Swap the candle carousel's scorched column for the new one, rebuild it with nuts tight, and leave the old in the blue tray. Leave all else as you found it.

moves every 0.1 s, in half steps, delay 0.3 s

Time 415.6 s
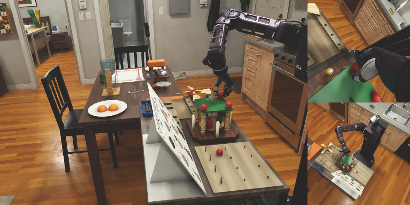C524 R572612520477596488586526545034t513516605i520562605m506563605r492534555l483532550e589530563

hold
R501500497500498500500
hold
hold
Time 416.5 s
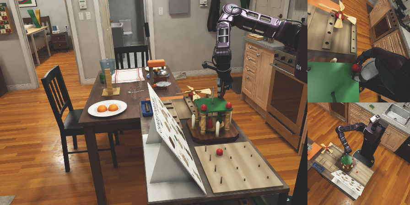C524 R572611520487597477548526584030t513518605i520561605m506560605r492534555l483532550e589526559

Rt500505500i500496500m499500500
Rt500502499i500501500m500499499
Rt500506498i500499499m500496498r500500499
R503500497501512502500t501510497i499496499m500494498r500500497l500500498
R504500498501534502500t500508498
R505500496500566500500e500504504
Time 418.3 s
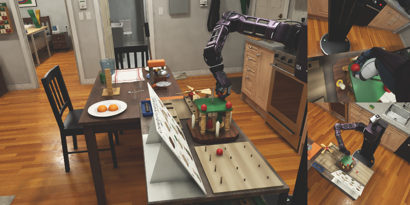C524 R572611520482597519567526430020t512523604i520556605m505555605r492535548l482533544e595536577

R499500498500616500500e521510526
R499500498498616501500e518540527
R498500501499622503500
R498500501501626502500
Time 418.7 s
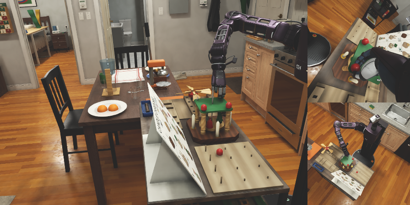C524 R572611520506596526480526406020t512524604i520556605m505555605r492535548l482533544e601536584

R500500500501628502500
R500500500501628502500e472494473
R500500500501626502500t504511497i500495499r500501499l500501499e463462450
R502500499500626500500e460436432
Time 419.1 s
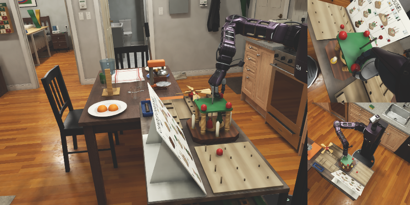C524 R572611520521596515422526443020t512524604i519556605m505555605r492535548l482533544e602541586

R503500501500626500500e463424414
R503500501503626501500e468434416
R504500500503626501500e474452424
R504500500502618499500e481462432
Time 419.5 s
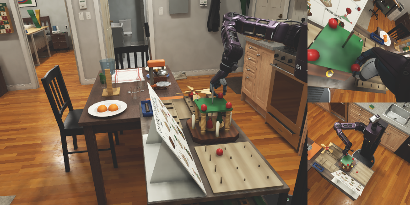C524 R572611520525596489410527535019t511524604i520555605m505556605r492535547l482534543e596536577

R502500499502586499500t505511498i499495499r500501500l500501500e489470451
R501500497502560499500
R505502496502544499500e500452437
R502502499502530499500e507432422
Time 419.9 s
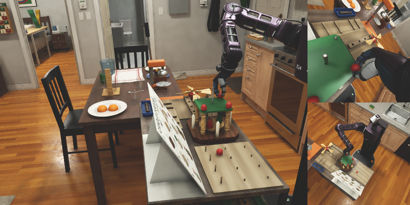C524 R572611520509596474468527591019t512524604i520555605m506555605r492536547l482534543e591525562

R497500499503514501500
hold
hold
R498502501500484500500t502507498i499496499m500497499
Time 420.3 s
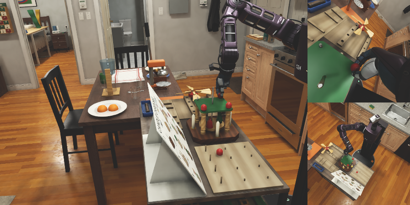C524 R573612520500596473500527596019t513524605i520556605m505555604r492536547l482535543e591516551

R497502499502464499500t501502500i500499500m500499500e499514524
R495502498502428499500t500499500i500502500m500502500e499530550
R495502498502400499500t499497500i500504500m500505500e504538568
R496500495500382500500t499494500i500506500m500507500r500500501l500500501e512538573
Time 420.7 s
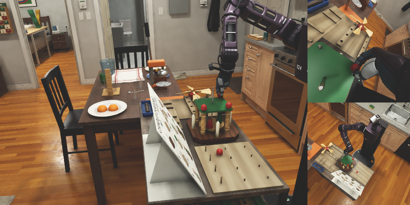C524 R573611520500596473500527596019t513524605i520556605m505555605r492536547l482535543e591514550

R498500494500380500500t499494499m500507500r500498503l500498502e517540575
R500498494501378502500m500503500r500497504l501497503e524546581
R500498494501380502500r500499504l500499503e530566589
R500500494501380502500t500499500r500500503l500500502e535572585
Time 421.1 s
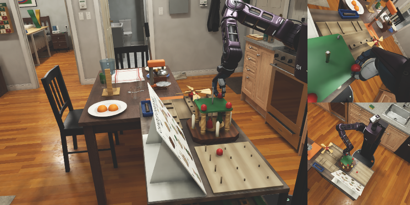C524 R572612520515596478445527579027t513520605i520560605m505560605r492536547l482535543e592521561

R500500496501382502500t500500501r500500502l500500502e537558569
R502500495500382500500r500500502e535546555
R503498492500382500500t500501500
R504498494500382500500r500500502l500500501
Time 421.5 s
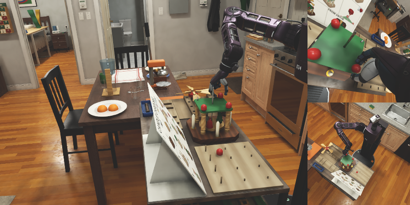C524 R572612520526596497404527512035t513516604i520563605m505563605r492534552l482533546e597532578

R504500494500380500500l500500501
R505500496500380500500l500500501
R505500496500380500500r500500501l501500502
R506500498500380500500
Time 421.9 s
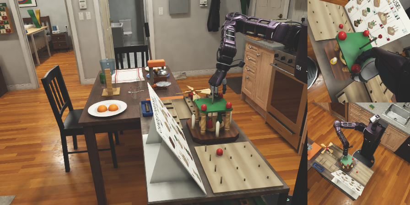C524 R572612520520596517427526437034t513516605i520563605m505563605r492534554l482533548e602538585

R506500498500382500500
R506500498500380500500e474512474
R504500500500380500500
R504498500503380501500e469498461
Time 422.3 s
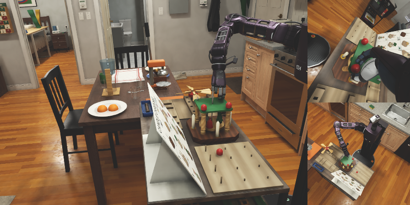C524 R572612520501597526497526404034t513516604i520563605m505563605r492534555l482533550e601540584

R504498500503382501500e470492458
R504498500502382499500e471468449
R503500503502380499500e476452445
R502500504500382500500e481442443
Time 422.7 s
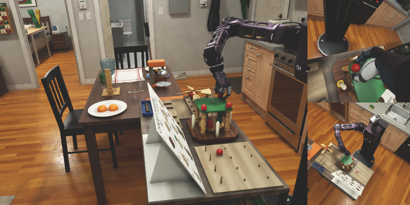C524 R572612520481597518570526433034t513516604i520563605m505563605r492534555l482533550e595542578

R502498504500382500500e486454450
R501498502502380499500e490458454
R501498502502384499500e494468464
R498498501502400499500
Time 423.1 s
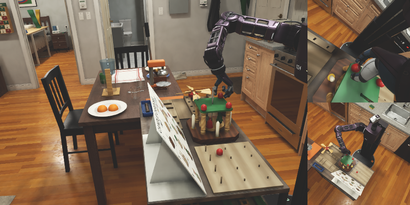C524 R572612520474597501596526496034t513516604i520563605m505563605r492534555l482533550e590534567

R500498500500422500500
R502500499500456500500
R502500499
R501500497501498502500
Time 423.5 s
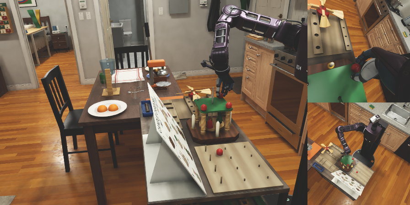C524 R572611520483597480563526573034t513516604i520563605m505563605r492534555l482533550e589528560

hold
hold
Rt500504500i500494500m500496500
hold
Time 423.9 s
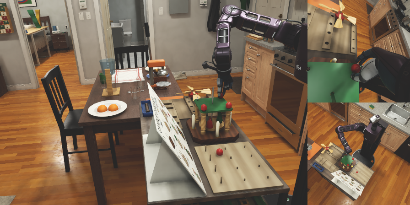C524 R572612520487597477548526584034t513516604i520563605m505563605r492534555l482533550e589528560

Rt500504500i500494500m500496501
Rt500504500i500494499m500496500
Rt500504500i500498500m500496500
Ri500499500m500495500
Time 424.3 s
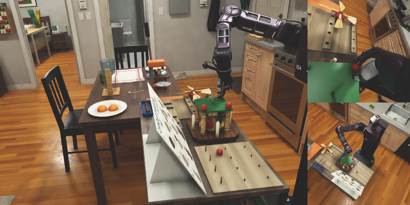C524 R572612520487597477548526584030t513518604i520560606m505561605r492534555l482533550e589528560

Rt500501500i499498500m500499500
Rt500506499i499495499m500498499r500500499l500500499
R501500497500512500500t500508498i499494498m500497498r500500497l500500498
R503500497500534500500t500509498i499493498m500495498e500498500
R505500496500566500500l500500498
R504498494500598500500t501508498r500500498l500500498e502504510
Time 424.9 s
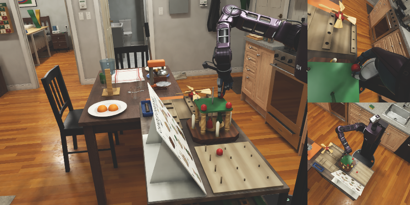C524 R572612520487597477548526584023t513521605i520556606m505557606r492534555l482533550e589528560

R504500494498618501500t503509498r500500498
R502500495498624501500t503510498i499494499r500500498l501500498e511504526
R501500493498626501500t503511497m500495498r500500498
R500500494500626500500i499493499r500500498l500501498e518528551
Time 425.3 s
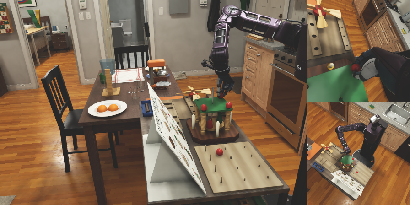C524 R572612520480597483572526564020t511523604i520555605m505556605r492534553l482533548e589528561

R500500494500626500500t503511497i499493498r499500498l500500498e525544567
R498502494498626501500m499495499r499500498l500500498e530546568
R498502494498628501500r500501498l500501499
R497500497498628501500e533518549
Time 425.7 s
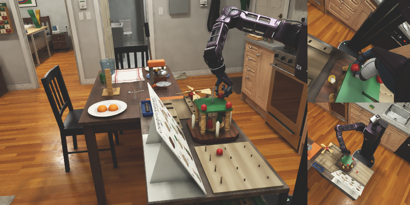C524 R572611520475596507593526476019t512523604i520555606m506555605r492534550l483533545e591531568

R497502497500626500500e533514545
R497502499500626500500e530508535
R497500499500624500500t503511497m500496499r499501499l500501499e527500530
R497500499499622503500e522520528
